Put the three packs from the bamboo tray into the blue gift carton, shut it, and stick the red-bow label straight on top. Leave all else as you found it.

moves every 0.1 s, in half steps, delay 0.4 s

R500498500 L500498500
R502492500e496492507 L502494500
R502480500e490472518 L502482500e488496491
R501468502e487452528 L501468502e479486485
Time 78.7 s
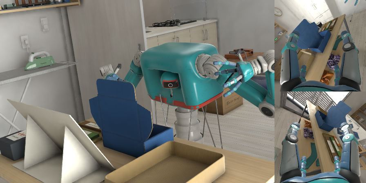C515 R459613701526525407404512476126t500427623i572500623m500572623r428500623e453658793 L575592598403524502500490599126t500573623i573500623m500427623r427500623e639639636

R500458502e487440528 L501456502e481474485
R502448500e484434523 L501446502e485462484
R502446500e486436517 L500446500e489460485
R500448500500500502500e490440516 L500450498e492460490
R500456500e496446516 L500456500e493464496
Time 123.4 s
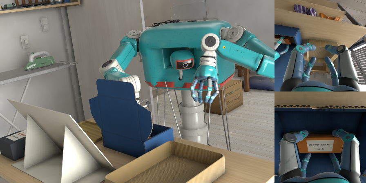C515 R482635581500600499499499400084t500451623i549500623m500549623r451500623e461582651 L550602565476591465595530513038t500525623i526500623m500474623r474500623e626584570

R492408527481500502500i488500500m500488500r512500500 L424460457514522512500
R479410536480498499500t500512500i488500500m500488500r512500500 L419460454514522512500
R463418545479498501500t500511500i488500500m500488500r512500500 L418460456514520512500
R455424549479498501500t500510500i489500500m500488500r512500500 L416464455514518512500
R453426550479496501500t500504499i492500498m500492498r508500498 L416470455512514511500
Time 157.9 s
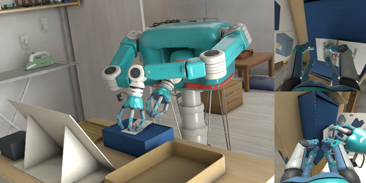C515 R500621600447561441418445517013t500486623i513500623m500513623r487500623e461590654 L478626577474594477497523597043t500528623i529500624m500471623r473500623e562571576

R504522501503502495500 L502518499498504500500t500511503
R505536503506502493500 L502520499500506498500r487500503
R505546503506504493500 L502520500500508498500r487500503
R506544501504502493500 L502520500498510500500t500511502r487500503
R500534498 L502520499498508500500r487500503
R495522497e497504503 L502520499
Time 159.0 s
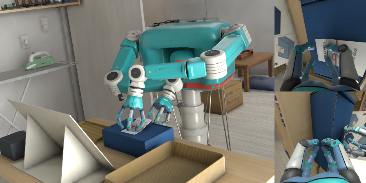C515 R501633600449566445416449516013t500486623i513500623m500513623r487500623e462597657 L477625577473594479505523597044t500529623i529500624m500471623r471500623e563571576

hold
R498498500 L504508499500494500500t500509502
L504498499500488500500
R499498498 L496496493500490500500
L487498487t500504501r490500502
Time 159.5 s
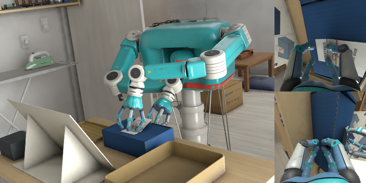C515 R501634600449567445415449516013t500486623i513500623m500513623r487500623e462597657 L477626577473594479505523597044t500529623i529500624m500471623r471500623e563571576

L482500479500498502500t500495499i496500498m500504499r505500499
L480504479t500488497i490500497m500510497r516500496
Rm500502501 L485512486t500485496i486500495m500514495r523500493
L495516497t500488496
L505512503t500503501i508500502m500492502r495500501
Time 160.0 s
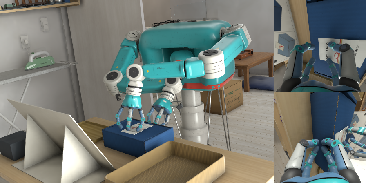C515 R501634599449567445415449516013t500486623i513500623m500513623r487500623e462597657 L476624575475594478499523597052t500537625i529500624m500471623r463500625e561571577

L512508509t500509504m500488504r489500504
Rm500502501 L522506518t500513505
Rm500503501 L532508528t500513504r490500503e520502486
L538510538t500514504r490500503
L543512543t500515504r488500503
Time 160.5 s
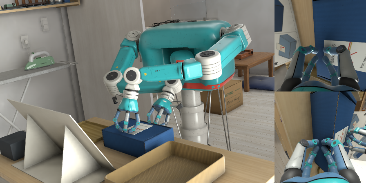C515 R501634599449567445415449516013t500486623i513500623m500513623r487500623e462597657 L473627573474594478498523597023t500519619i517500620m500483620r482500619e559572578

Rm500504502 L545512546t500514504r489500503
L543514543t500515503r488500503
Rm500504502 L538514538t500515503r489500503
L535514535t500515503r488500503
Rm500505502 L528514529r489500503
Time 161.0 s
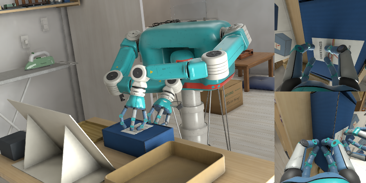C515 R501634599450567445415449516013t500486623i513500623m500512622r487500623e462597658 L481626580473594477498523597039t500524622i528500623m500472623r476500621e565572574

L520514521t500514503r489500503
L511504513e500494498
R498498500 L506494508t500514503r488500503e500492498
R497494505502500499500 L503480503t500511503r490500503e500490498
R493488513503500497500m500506502 L502466499t500505501r494500502
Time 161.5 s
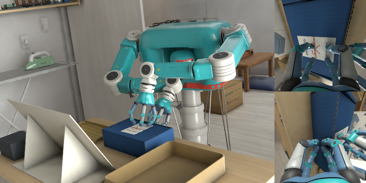C515 R501634599449567445415449516013t500486623i513500623m500513623r487500623e462597657 L490626588473594477498523597043t500528622i528500623m500472623r473500622e570573572

R490476526504498493500m500505502 L510456486501500502500t500493499r504500499
R483464537507496489500t500496500i505500500m500508501r495500500 L523454475503502503500t500489498r509500498
R473456537510496486500t500492500i508500500m500507500r492500500 L537452455506504508500t500490498
R461448534510496482500m500504499e440484527 L550448438508506510500
R442438527514496477500m500501499e428474536 L558450432510506511500t500497499r503500499
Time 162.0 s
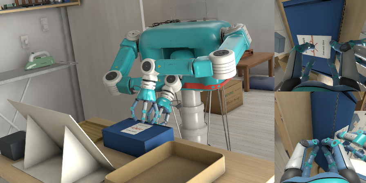C515 R500633600450568446415450516015t500486623i513500623m500515624r487500623e461597658 L491622589474594478498523597056t500541626i528500623m500472623r462500626e570570571

R424428519517496473500t500497500i504500500m500501499r496500500e417466546 L558452432510506511500
R419432511516496475500t500492500i508500500m500507499r492500500e417448546 L549462440508504510500
R426442507513496479500t500493500e424432543 L538470452506504508500
R428450501511496480500e434434546 L523482471
R429458497508498483500e450456546 L509492490502500500500
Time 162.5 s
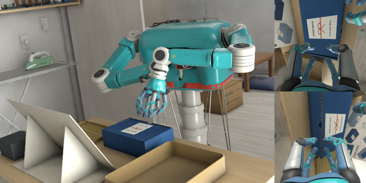C515 R493623609462578450408461509029t500479623i520500623m500522624r480500623e446593665 L500610578467593483501518598045t500530623i528500623m500472623r470500624e588565564

R435464495508498485500e466474537
R446472495507498489500i501500500
R468482496504500493500
R486490499
R496496501500500500500
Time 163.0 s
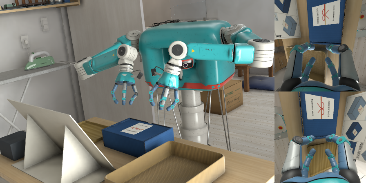C515 R470606611483590460402482501043t500472623i528500623m500528623r472500623e426578678 L510603565461591490503512599044t500529623i528500623m500472623r471500623e602563563

hold
hold
hold
hold
R503496503
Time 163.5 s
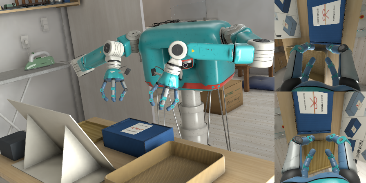C515 R462602610489592463401489500044t500471623i529500623m500529623r472500623e423576683 L510603564461591490503511599044t500529623i528500623m500472623r471500623e602563563

hold
R503496503
hold
hold
hold
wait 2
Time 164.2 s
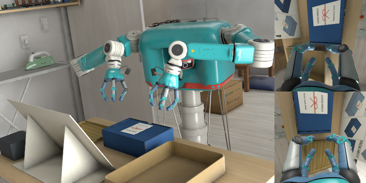C515 R462602611489592463401488500044t500471623i529500623m500529623r472500623e423576682 L510603565461591490503511599044t500529623i528500623m500472623r471500623e602563563

hold
hold
hold
hold
hold
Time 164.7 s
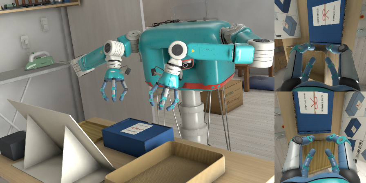C515 R462602611489592463401488500044t500471623i529500623m500529623r472500623e423576682 L510603565461591490503511599044t500529623i528500623m500472623r471500623e602563563

hold
hold
hold
hold
hold
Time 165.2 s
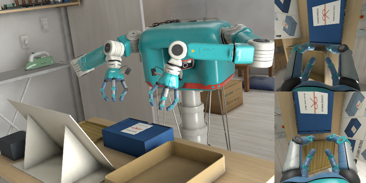C515 R462602611489592463401488500044t500471623i529500623m500529623r472500623e423576682 L510603565461591490503511599044t500529623i528500623m500472623r471500623e602563563

done
